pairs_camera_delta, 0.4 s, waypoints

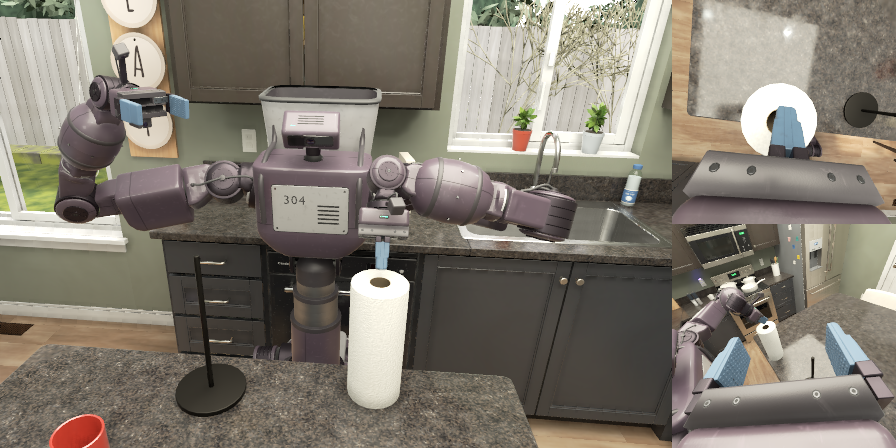R -344 -222 874, 80 34 -49, -59 29 -75, 94. L 87 76 853, -6 99 -15, -100 -5 8, 0. Camera 1636, 2 -92 -39

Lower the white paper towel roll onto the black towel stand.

R: position x=+0 y=+0 z=+0 | L: position x=+0 y=+27 z=+11 rotation rx=-0.1 ry=+0.0 rz=+0.0 grip=+22
